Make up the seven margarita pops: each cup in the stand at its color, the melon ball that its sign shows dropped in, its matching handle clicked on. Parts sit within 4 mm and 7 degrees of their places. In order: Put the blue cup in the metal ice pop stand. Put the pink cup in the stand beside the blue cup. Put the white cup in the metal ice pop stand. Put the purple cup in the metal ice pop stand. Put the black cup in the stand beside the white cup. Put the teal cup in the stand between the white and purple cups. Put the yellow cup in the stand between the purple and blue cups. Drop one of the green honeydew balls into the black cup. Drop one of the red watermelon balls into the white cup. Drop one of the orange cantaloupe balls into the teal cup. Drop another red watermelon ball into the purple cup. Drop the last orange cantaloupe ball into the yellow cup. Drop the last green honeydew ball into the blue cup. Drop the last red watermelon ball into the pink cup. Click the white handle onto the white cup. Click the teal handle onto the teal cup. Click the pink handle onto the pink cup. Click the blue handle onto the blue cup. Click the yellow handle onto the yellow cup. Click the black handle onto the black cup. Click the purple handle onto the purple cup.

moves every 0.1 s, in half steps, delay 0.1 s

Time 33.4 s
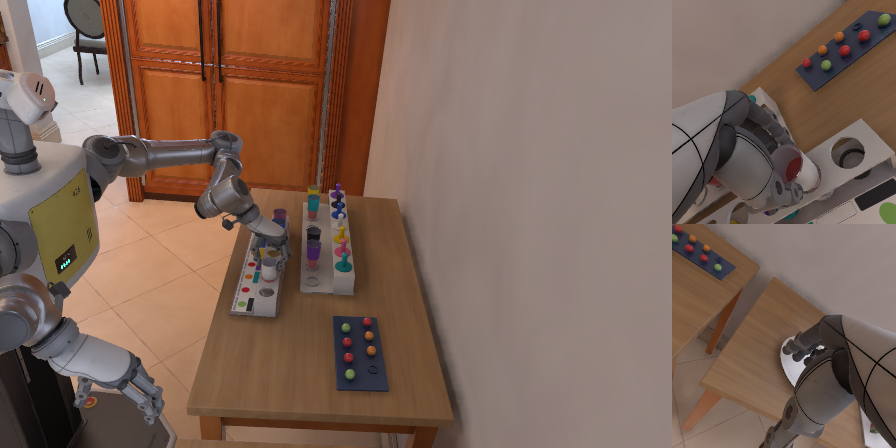C531 R429672377499600500600501495104t509490633i525612635m507613635r489613631e339643323 L473703518500600500400500498035t514478634i526426635m506427636r489454560e424658605

L497510503t500484497
Lt500484497
Lt500484497
Lt500484497
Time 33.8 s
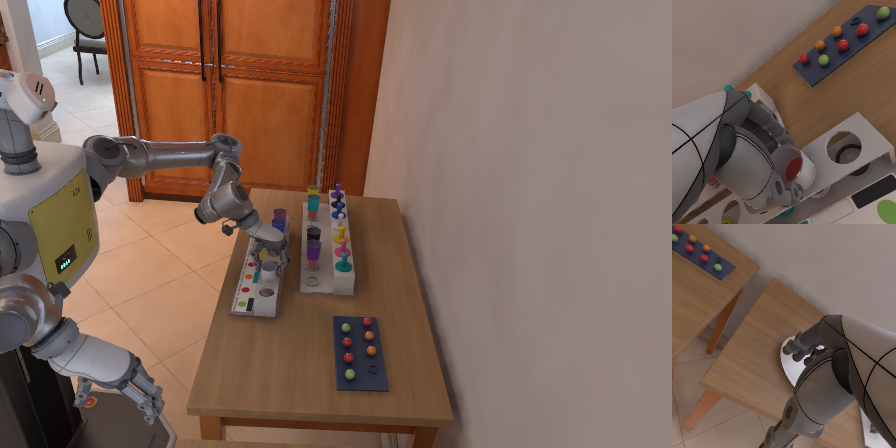C531 R429672377499600500600501495104t509490633i525612635m507613635r489613631e339643323 L473706518500600500400500498035t514478634i526426635m506427636r489454560e424660605

L499498502t500488498i499506499m500506498
L499500502t500496500i500502500m500502500
Lt500501500i500499500m500499500
L497500501
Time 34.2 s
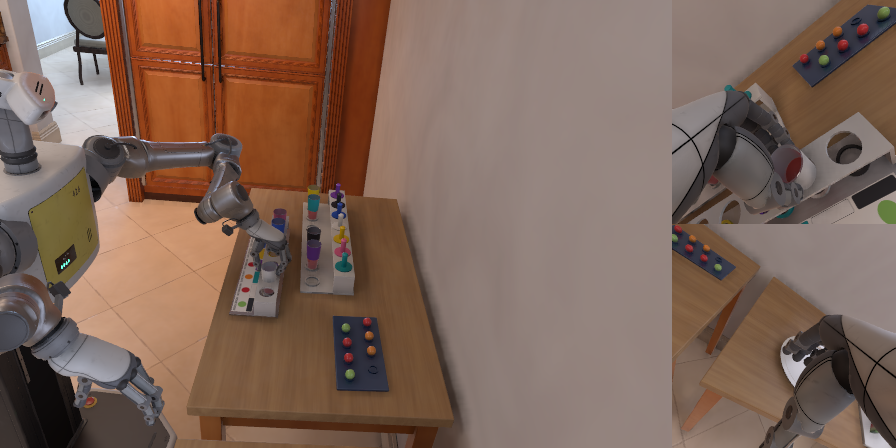C531 R429672377499600500600501495104t509490633i525612635m507613635r489613631e339643323 L473706519500600500400500498036t514479634i526426636m506427636r489454560e424660605

Li500499500m500499500
Lt500501500i500499500m500499500
Lt500503500i500497500m500497500
Lt499506500i500492500m500492500r500501503
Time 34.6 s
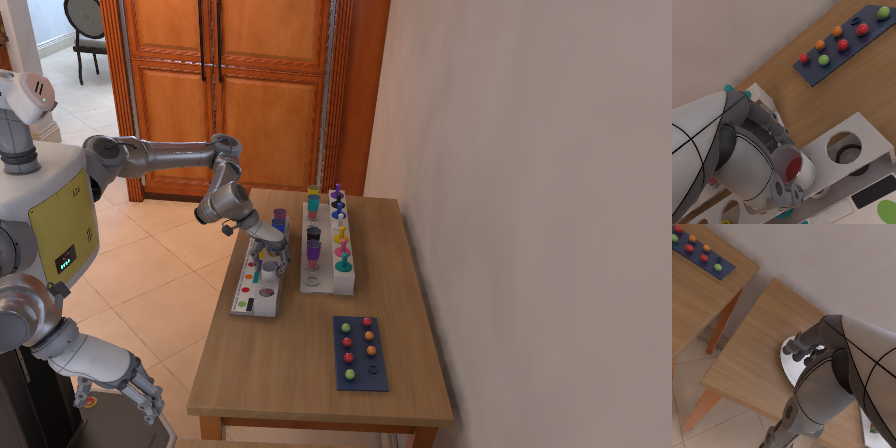C531 R429672377499600500600501495104t509490633i525612635m507613635r489613631e339643323 L473706518500600500400500498039t514480634i526424636m506425636r489454560e424660605

L499496502t499508500i500490500m500488500r500501506
L499484502t499509500i500489500m500487499r500501506
L499466502i500492500r500501506e505472502
L503450508t500502500r500501505
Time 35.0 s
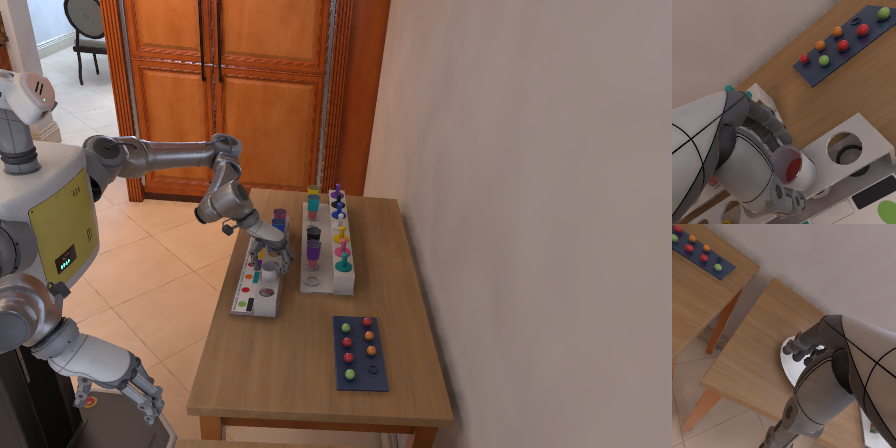C531 R429672377499600500600501495104t509490633i525612635m507613635r489613631e339643323 L473705518500600500400500498059t512488634i526414636m506413636r489455565e424659605

L511442516t500499500r500501504
L526456534
L541478551
L554496566500498500500
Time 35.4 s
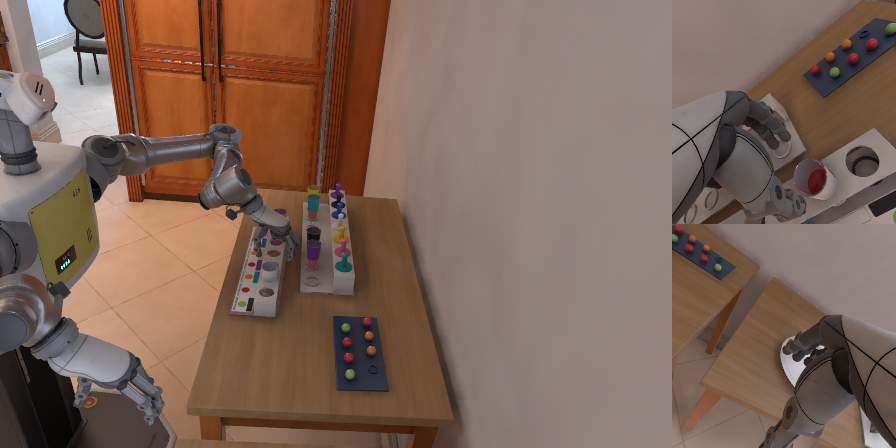C531 R429672377499600500600501495104t509490633i525612635m507613635r489613631e340643323 L475695521500600500400500499065t512490634i526409636m506409635r489456571e423651607

L561504574
L562508576498498499500
L562510576499496497500e476488520
L558508570e486490511
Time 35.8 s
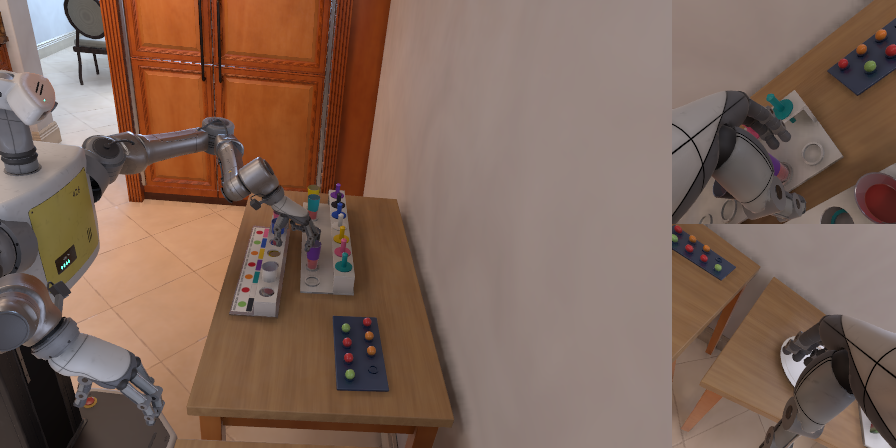C531 R429672377499600500600501495104t509490633i525612635m507613635r489613631e340643323 L489695537499600500400499498064t512490634i526409636m506409635r489456571e416648613

L551508562501498498500
L540506548
L526502534
L511500516
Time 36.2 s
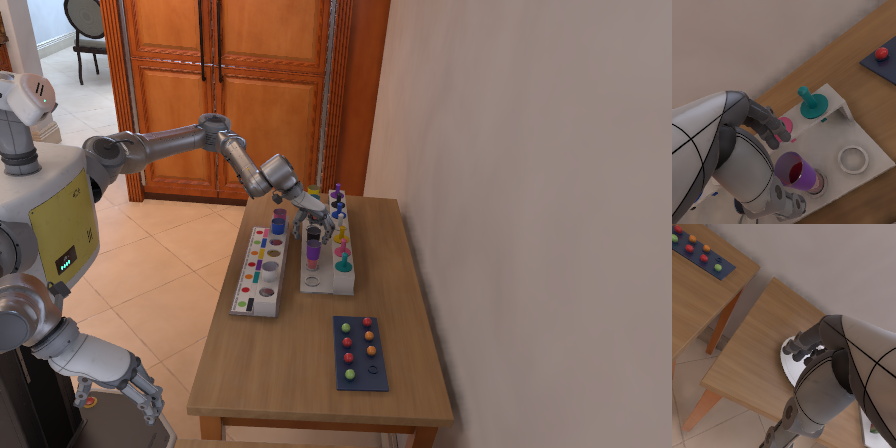C531 R429672377499600500600501495104t509490633i525612635m507613635r489613631e340643323 L501697550499600500400499496064t512490634i526409636m506409635r489456571e414647615

hold
hold
hold
hold
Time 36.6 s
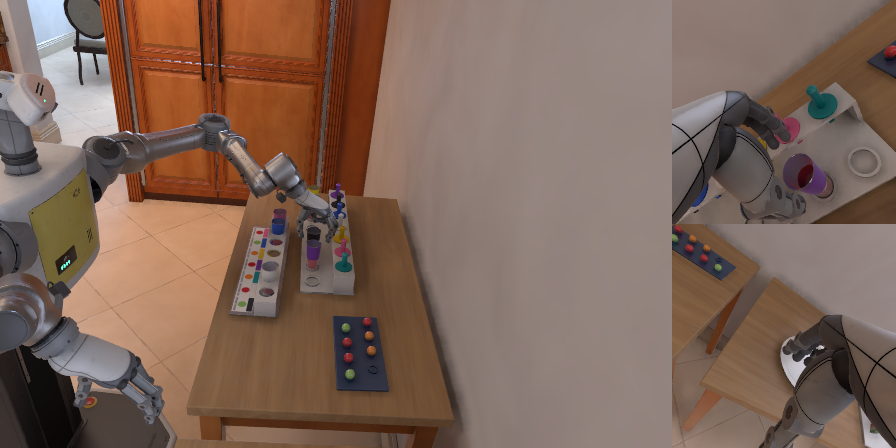C531 R429672377499600500600501495104t509490633i525612635m507613635r489613631e340643323 L503697552500600500400500496064t512490634i526409636m506409635r489456571e414647615

L498500499
hold
L497500501
hold
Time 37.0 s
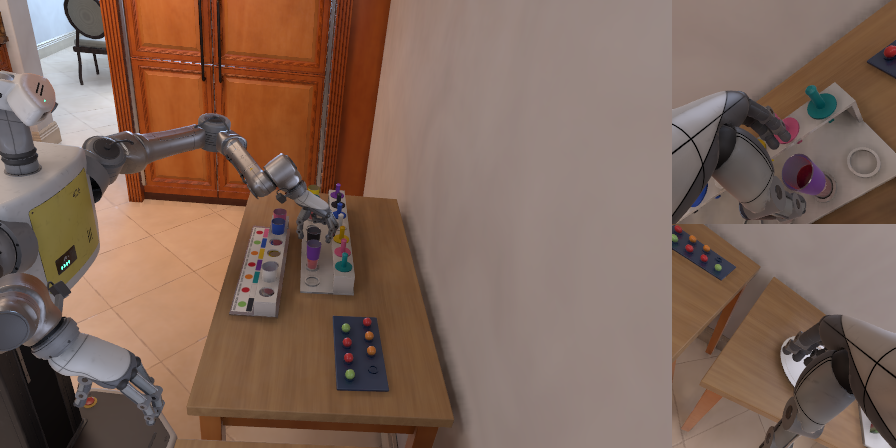C531 R429672377499600500600501495104t509490633i525612635m507613635r489613631e340643323 L503697552500600500400500496064t512490634i526409636m506409635r489456571e414647615

hold
L499516502t500499500i500501500m500502500
L499532502t501496500i500504500m500505500
L499538502
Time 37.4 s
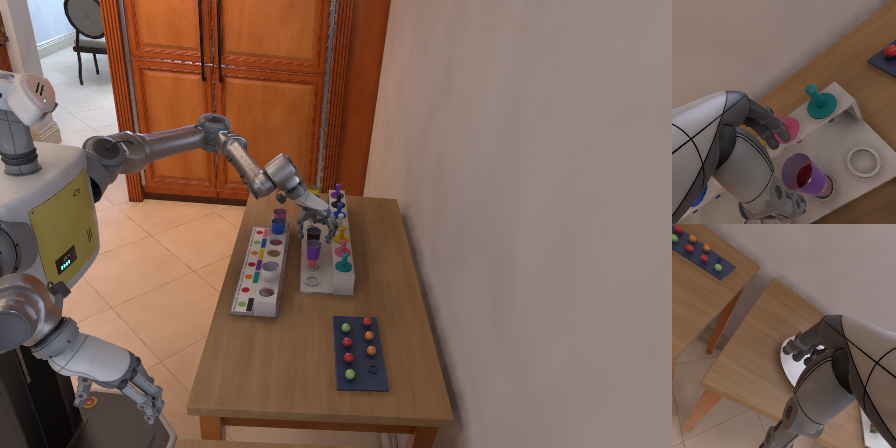C531 R428672377499600500600501495104t509490633i525612635m507613635r489613631e340643323 L503699552500600500400500496064t512489634i526409636m506409635r489456571e414648615

L498532504t501496500i500505500m500505500
L497520503t501496500i500505500m500505500
Lt501496500i500505500m500505500
Lt501496500i500506500m501505500
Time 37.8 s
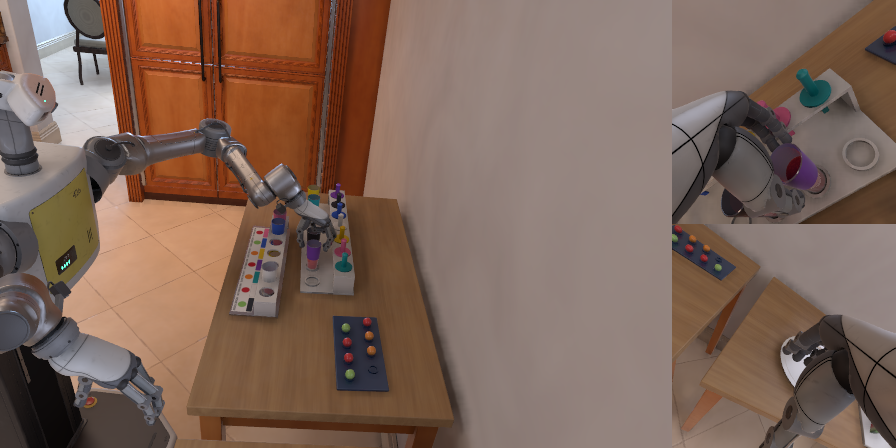C531 R429672377499600500600501495104t509490633i525612635m507613635r489613631e340643323 L503706552500600500400500496054t513485634i526414636m506415635r489456571e413652615

Lt501496500i500506500m501505500
Lt501496500i500506500m500505500
Lt501496500i500506500m500505500
Lt501496500i500506500m500505500
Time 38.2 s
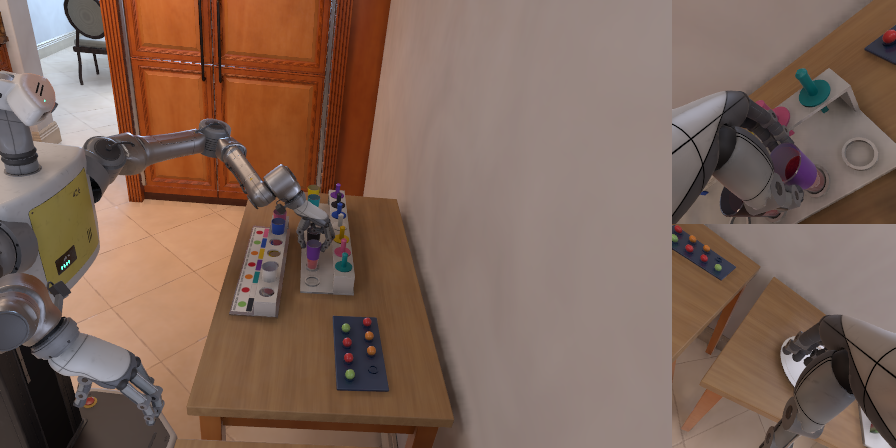C531 R429672377499600500600501495104t509490633i525612635m507613635r489613631e340643323 L503706552500600500400500496041t514479634i526423636m507423635r489456571e413652615

L498496499t500501500i500501500m500505500
L498484499t500495499i499503499m500501499
L496470500t501489498i499505498m500502498r500500498
L487452501t502483497i499507498m500504498r500500497
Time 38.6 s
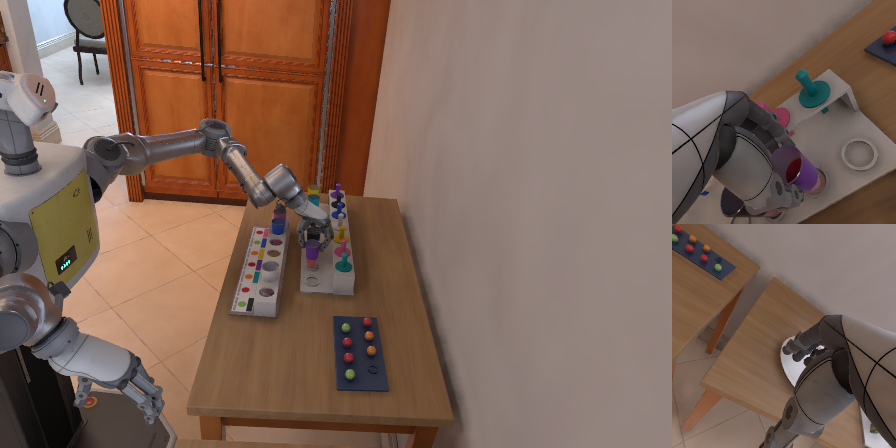C531 R429672377499600500600501495104t509490633i525612635m507613635r489613631e340643323 L503705552500600500400500496038t514480634i526426636m507426636r489456571e414651615

L471442500t501484497i499508498m499505498r500500497
L447446496t501485497i499509498m499506498r500500497
L425456495500502500500t501486497r500500497
L413470494499504502500t501486497r500500497e456464529
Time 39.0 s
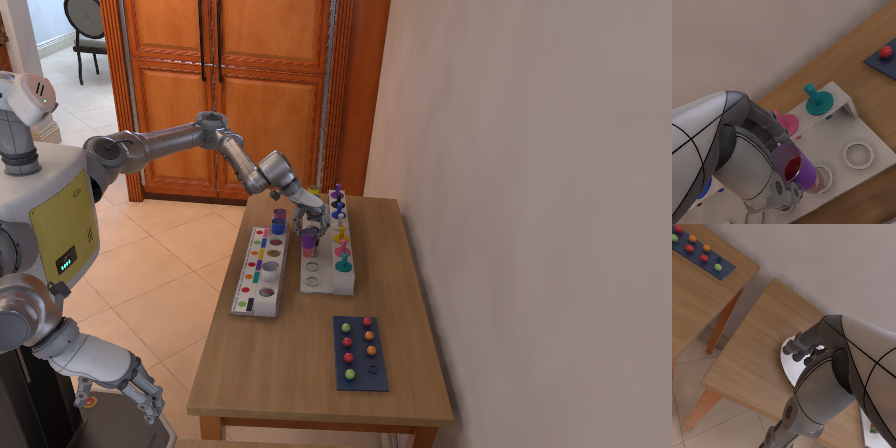C531 R429672377499600500600501495104t509490633i525612635m507613635r489613631e340643323 L497694551501600500400501496035t514477634i526426635m506426635r489456567e410645617

L408478494499504502500t501486497r500499497e453464527
L417484494t501486497r500499497e461470518
L434490495499502502500t501486497r500499497
L458500496t500486497
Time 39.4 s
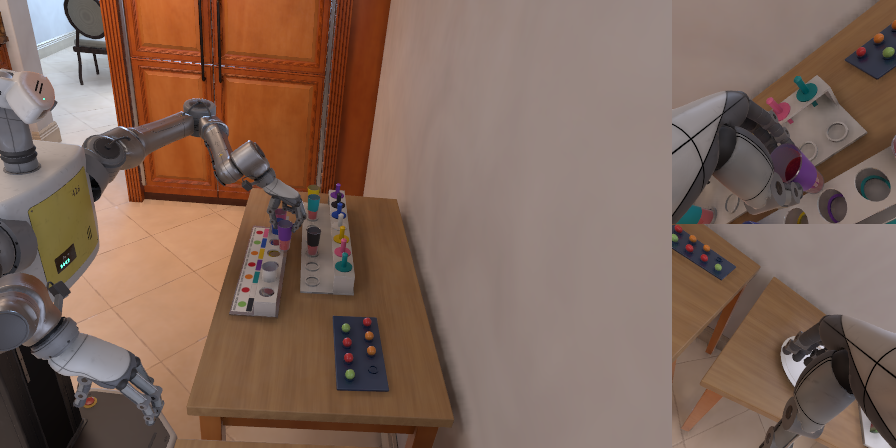C531 R428672377499600500600501495104t509490633i525612635m507613635r489613631e339643323 L479689550501600500400501498035t514477634i526426635m506426635r489455563e400638623

L477512498t500486497r500499498
L489510500t500486497
Lt500486497r500499499
Lt500486497
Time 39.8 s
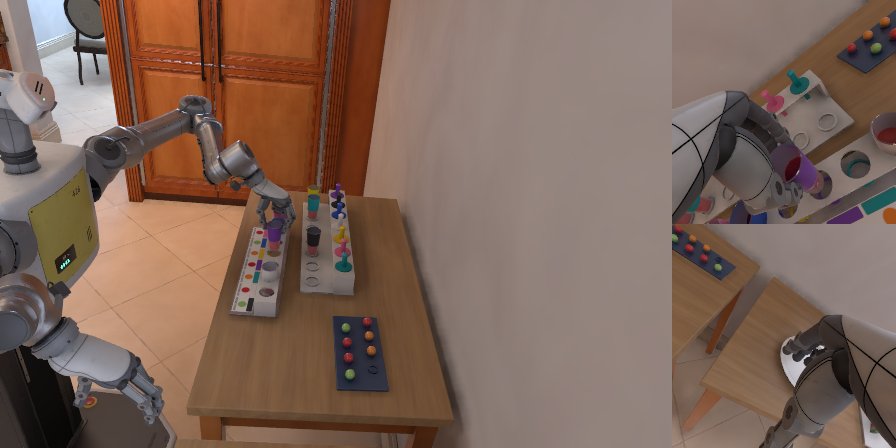C531 R429672377499600500600501495104t509490633i525612635m507613635r489613631e340643323 L473690549500600500400500498035t514477634i526426635m506426635r489454561e397637624

L497498501t500486497
Lt500486497
Lt500486497
Lt500486497
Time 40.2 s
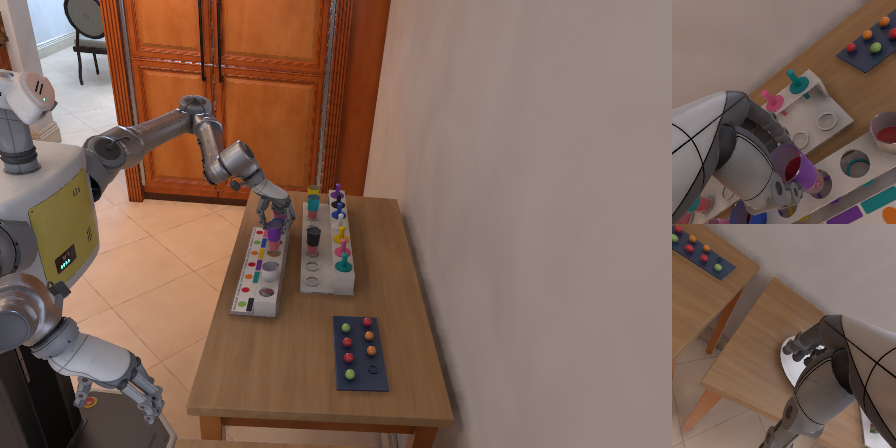C531 R429672377499600500600501495104t509490633i525612635m507613635r489613631e340643323 L473690549500600500400500498035t514477634i526426635m506426635r489454560e397637624

L499498502t500486497
Lt500486497m500506499
Lt500486497
Lt499486497
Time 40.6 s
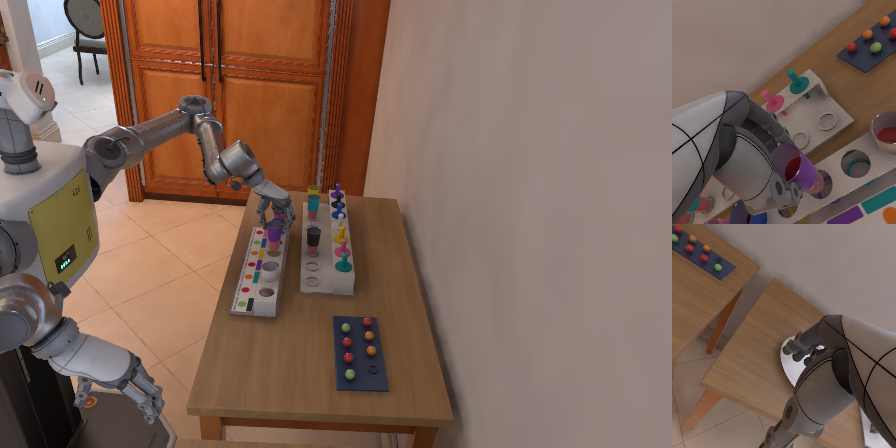C531 R429672377499600500600501495104t509490633i525612635m507613635r489613631e340643323 L473690550500600500400500498035t514477634i526426635m506426635r489454560e397637624

Lt499486497
L497506501t499486497
L498518499t499485497
L500532500t499485497
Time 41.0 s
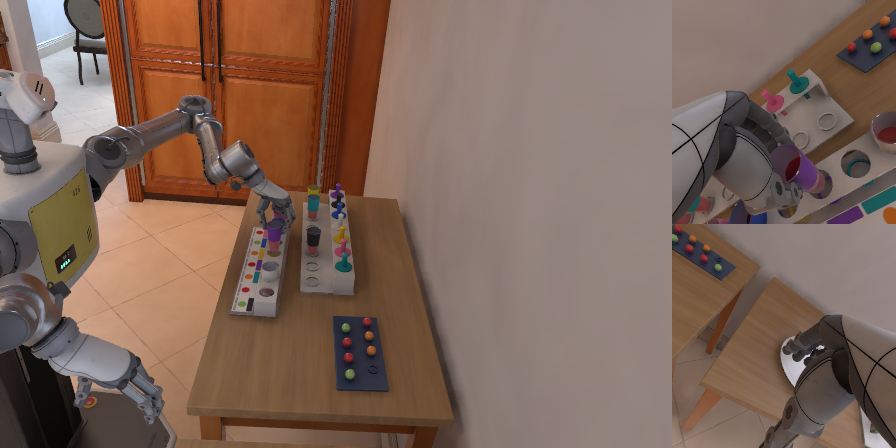C531 R429672377499600500600501495104t509490633i525612635m507613635r489613631e339643323 L473691550500600500400500498035t514477634i526426635m506426635r489454560e397637624

L499546502t499485497
L497548501t499486497
L497542501t499486497
L497532501t499485497
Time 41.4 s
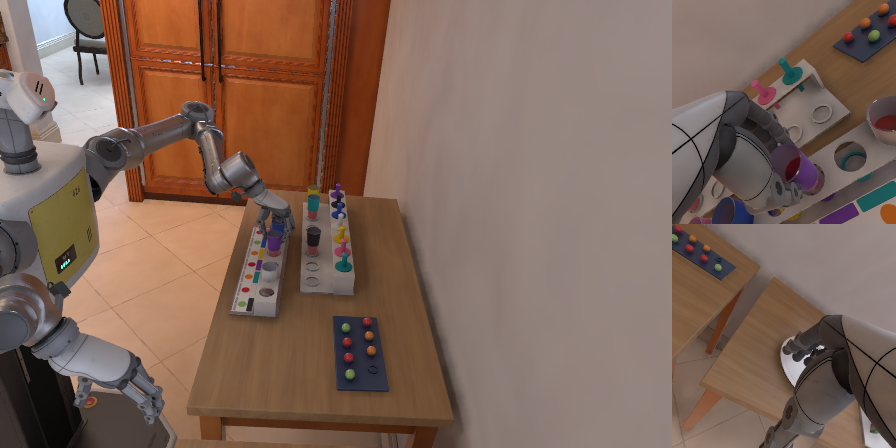C531 R429672377499600500600501495104t509490633i525612635m507613635r489613631e339643323 L473700549500600500400500498035t514477634i526426635m506426635r489454560e398643624

L497524501t499485497
L498516499t499486497
Lt499486497
Lt499486497
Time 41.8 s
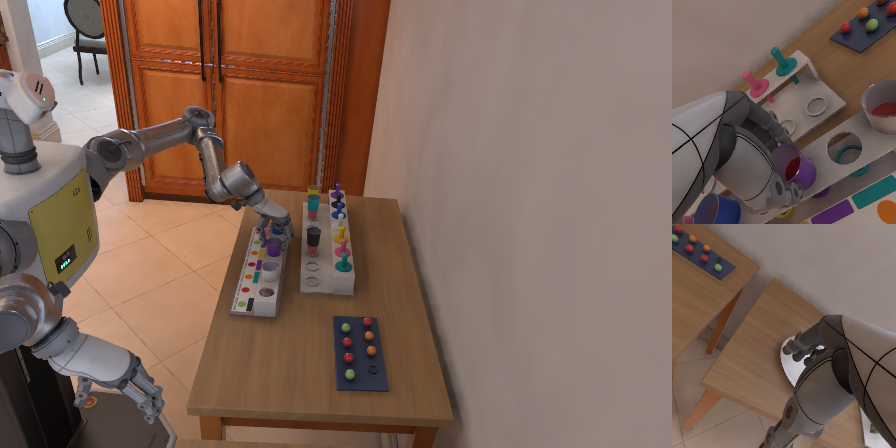C531 R429672377499600500600501495104t509490633i525612635m507613635r489613631e339643323 L473705549500600500400500498035t514477634i526426635m506426635r489454560e398647624

Lt499485497
Lt499485497
L497498501t499493499i500504499m500503499
L497500501t500501500i500501500m500501500
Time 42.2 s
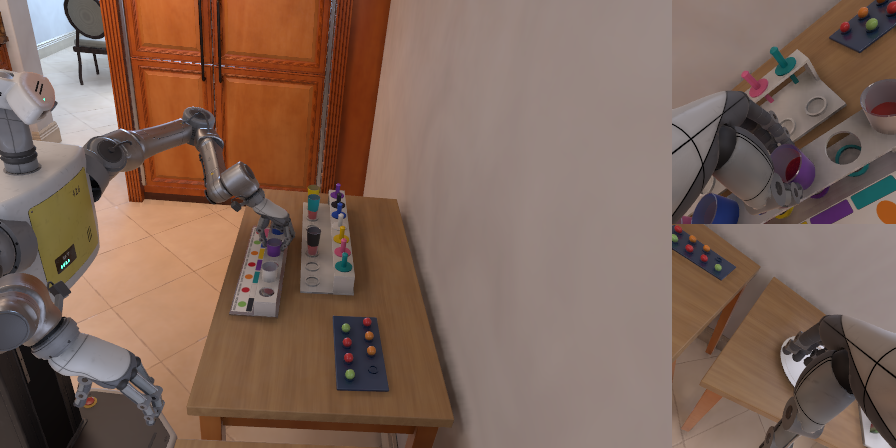C531 R429672377499600500600501495104t509490633i525612635m507613635r489613631e339643323 L473706549500600500400500498035t514477634i526426635m506426635r489454560e398647624

Li500499500m500499500
hold
Lt500500499i500499500m500498500
Lt500501500i500498500
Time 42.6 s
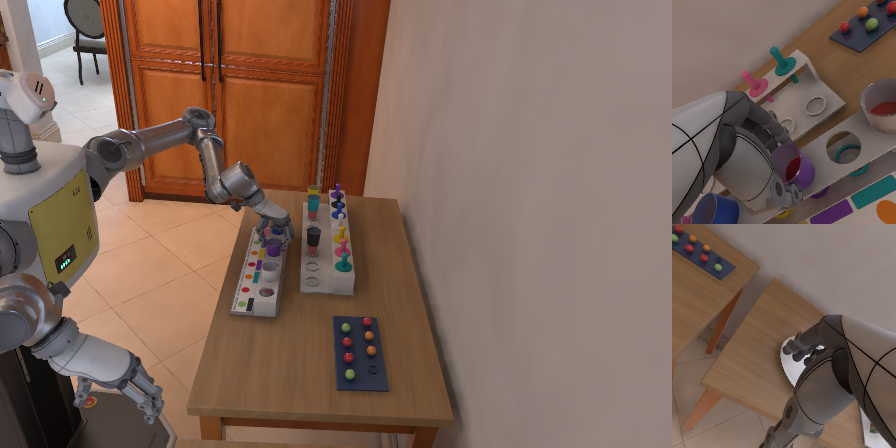C531 R429672377499600500600501495104t509490633i525612635m507613635r489613631e339643323 L473706549500600500400500498039t514480634i526425635m507425635r489454560e398647624

Lt499504500i500495500m500495500r500500501
Lt499507500i500490500m500490500r500502505
L497490501t498509500i500488500m500488500r500501506
L497474501t499508500i500490500m500490500r500501506
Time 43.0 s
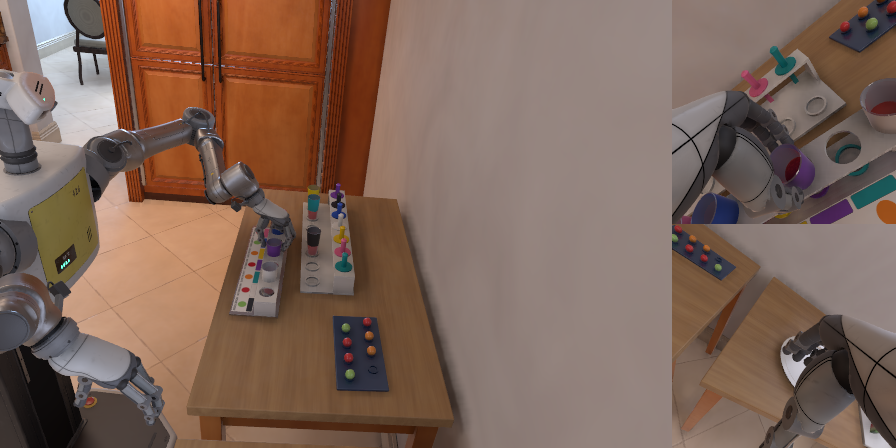C531 R429672377499600500600501495104t509490633i525612635m507613635r489613631e340643323 L473706549500600500400500498048t513483634i526419636m507419635r489454562e398647624

L503454503t499504500m500494500r500501506
L509436509t500501500
L524440520t500499500r500501503
L545460536e501472498
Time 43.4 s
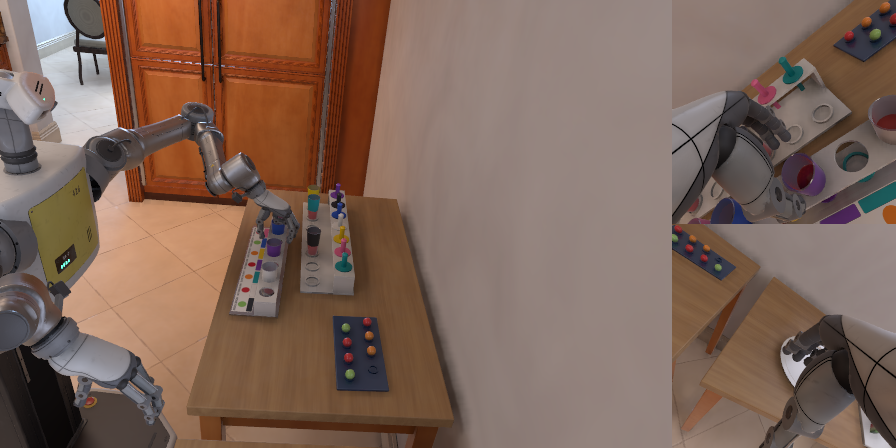C531 R429672377499600500600501495104t509490633i525612635m507613635r489613631e340643323 L474697550500600500400500498065t512490634i526409636m507409635r489456570e397642624

L564488548500498500500e509488495
L575506558500496500500
L576516560501496498500
L572520559
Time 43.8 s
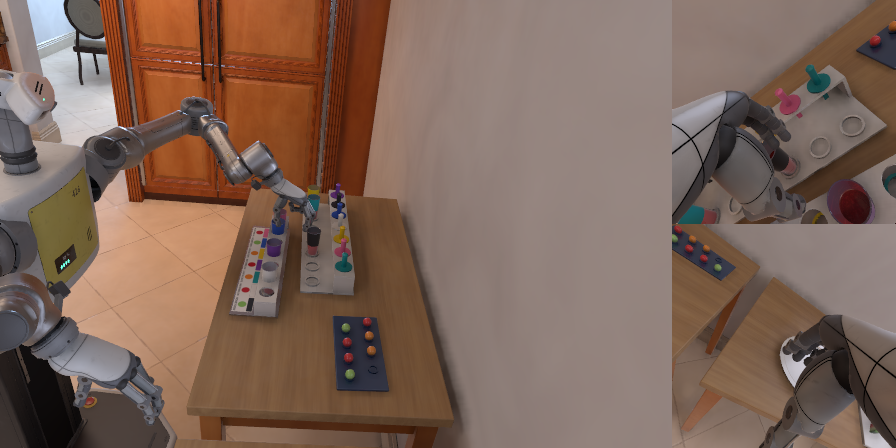C531 R429672377500600500600500495104t509490633i525612635m507613635r489613631e340643323 L485693558499600500400499498064t512489634i526409636m507409635r489457571e399638624

L559514549501498498500
L542510534
L524506520501498498500
L509502509
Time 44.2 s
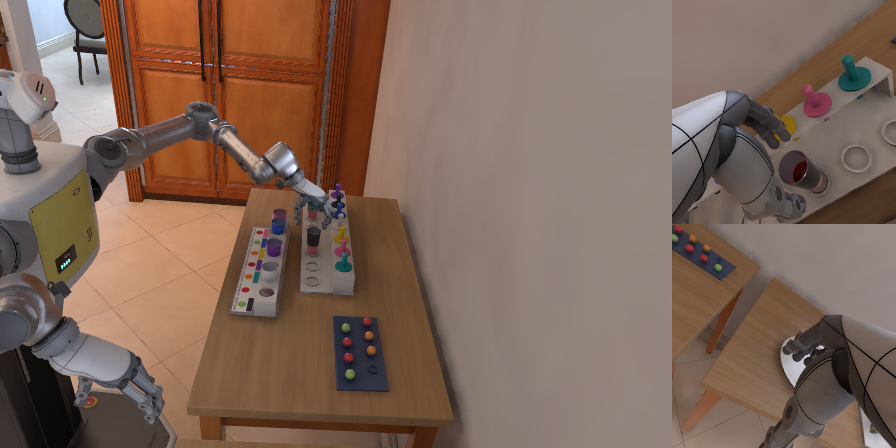C531 R429672377499600500600501495104t509490633i525612635m507613635r489613631e339643323 L500697570499600500400499496064t512489634i526409636m507409635r489457571e402641622

hold
hold
L498516499t500498500i500502500m500502500
L498534499t501494500i500505500m500505500
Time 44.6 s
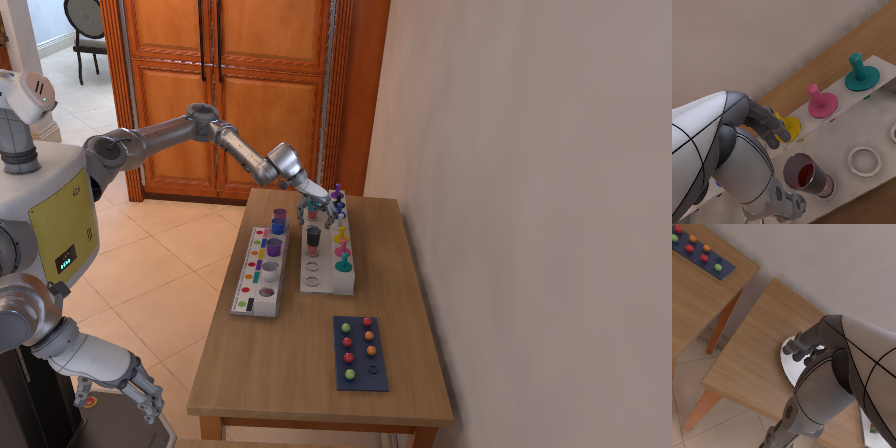C531 R429672377499600500600501495104t509490633i525612635m507613635r489613631e339643323 L502697571500600500400500495064t512489634i526409636m507409635r489457571e403642622

L498540499m500505500
L497536501t501495500i500505500m500505500
L497520501t501496501i500505500m500505500
Li500505500m500505500
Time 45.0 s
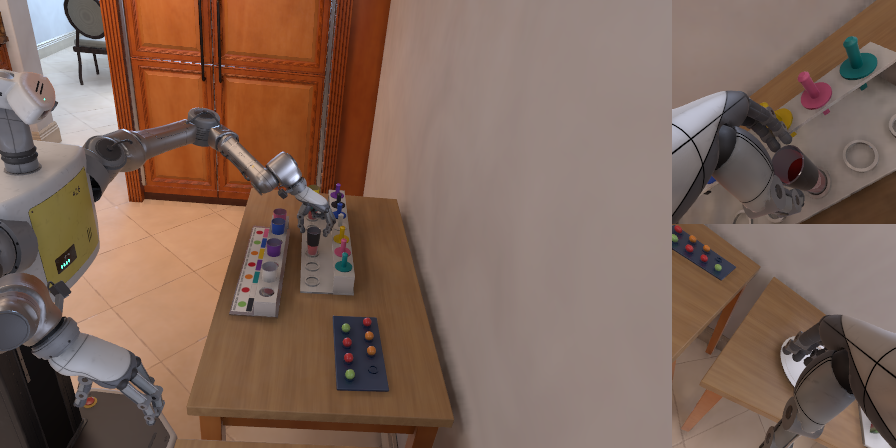C531 R429672377499600500600501495104t509490633i525612635m507613635r489613631e339643323 L502705571500600500400500495053t513484634i526414636m507414635r489457571e403646621

Lt501496500i500505500m500505500
Lt501496500i500506500m500505500
Lt501495500i500506500m500505500
Lt501496500i500506500m500505500
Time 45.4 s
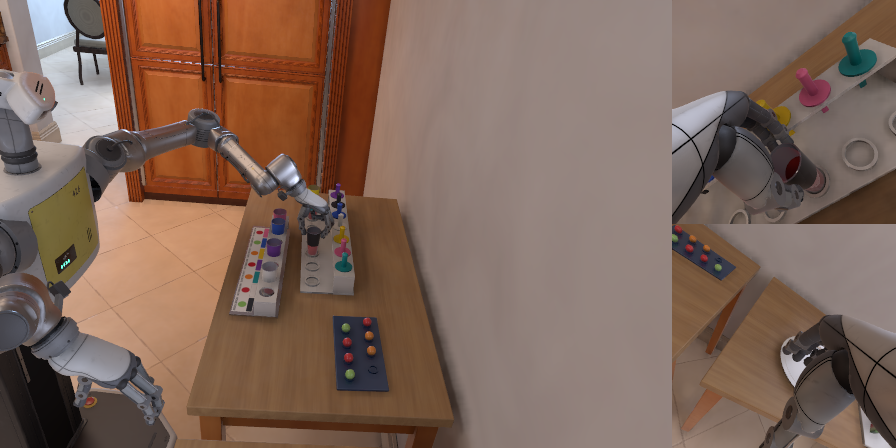C531 R429672377499600500600501495104t509490633i525612635m507613635r489613631e339643323 L502706571500600500400500495042t514479634i526421636m507421635r489457571e403647621

Lt500500499i499501500m500505500
Lt500498500i499502500m500501500
L496484498t501492499i499504499m500502499r500500499
L494466493t501485497i500506498m500504498r500500497
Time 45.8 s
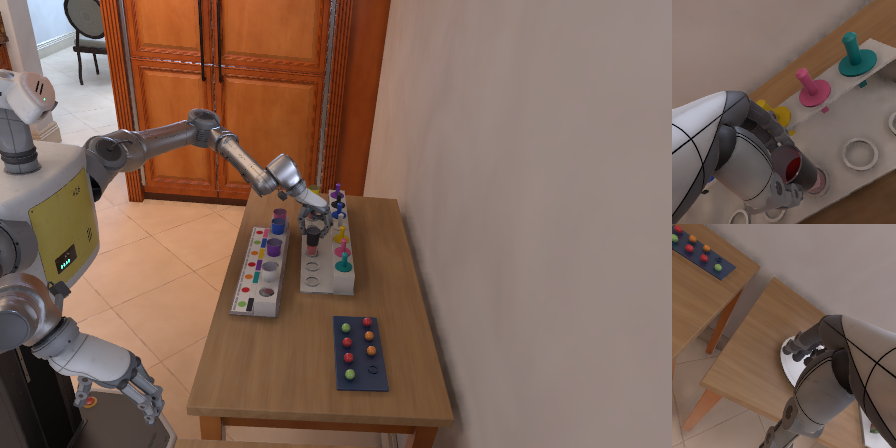C531 R429672377499600500600501495104t509490633i525612635m507613635r489613631e339643323 L502706571500600500400500495038t514479634i526424636m507425636r489457571e403647621

L488454477t501483497i499508498m500506498
L479452458500502500500t501485497m500506498r500500497
L470454434500504500500t501485497i499509498m500507498r500500497e519484491
L463456416500506500500t501486497r500500497e524488485
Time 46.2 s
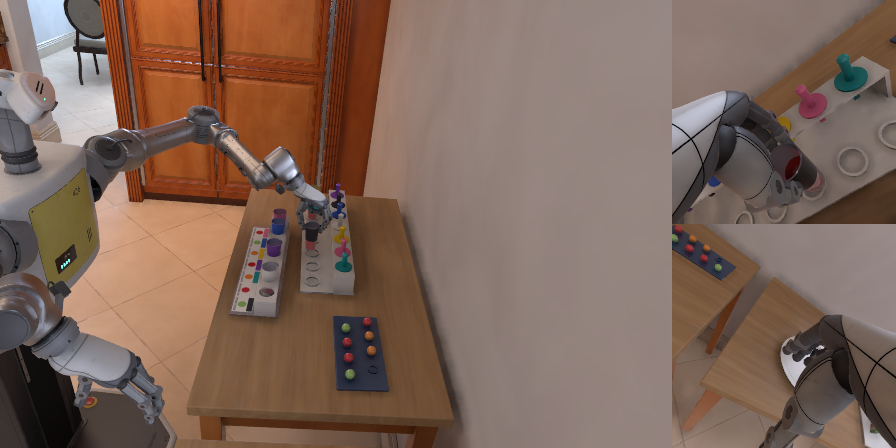C531 R429672377499600500600501495104t509490633i525612635m507613635r489613631e339643323 L500698566500600500400500496035t514476634i526424635m507425635r489457568e404643621

L459458405500506500500t501486497r500499497e535496481
L459460405499506502500t501486497r500499497e541498477
L459456405499506502500t501485497r500499497e545492472
L457458404500506500500t501485497r500499497
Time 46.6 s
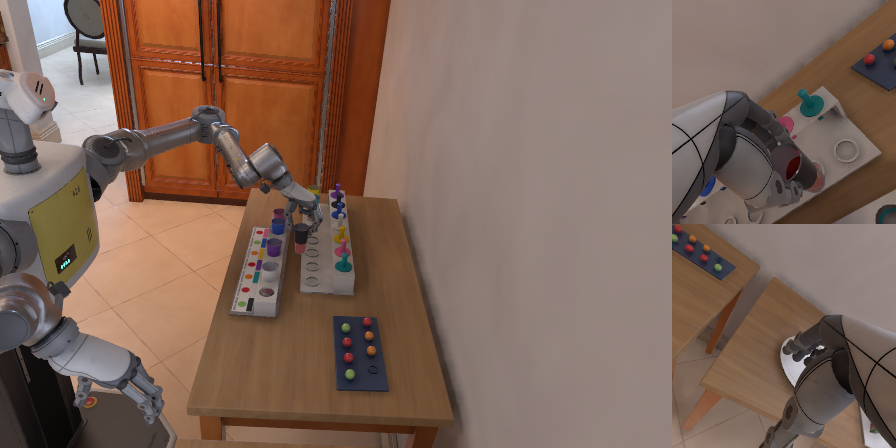C531 R429672377499600500600501495104t509490633i525612635m507613635r489613631e339643323 L492689547500600500400500500035t514476634i526424635m507425635r489456564e410642617

L457458404500506500500t501485497
L457458404499506502500t501485497r500499498
L457462404499506502500t501485497r500498499
L458468407500508500500t501485497
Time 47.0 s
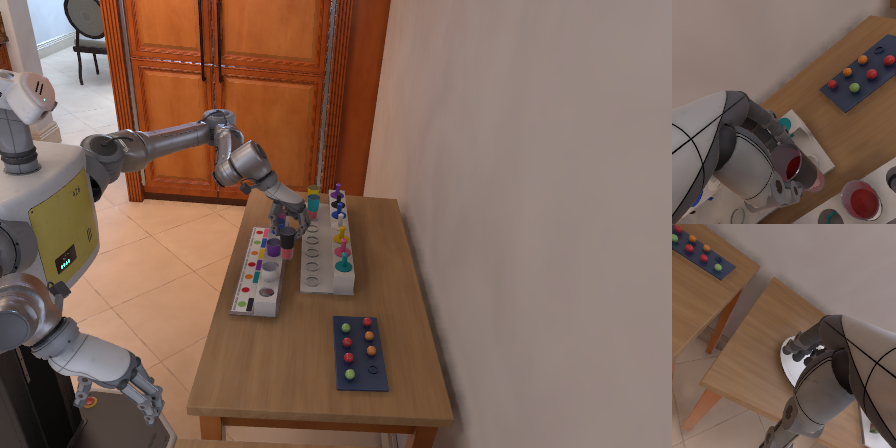C531 R429672377499600500600501495104t509490633i525612635m507613635r489613631e340643323 L484681528501600500400501503035t514476634i526424635m507425635r489455561e421641609

L463490416t501485497
L468516431499504502500t500485497
L476544452t500485497e531528461
L484560471t500485497
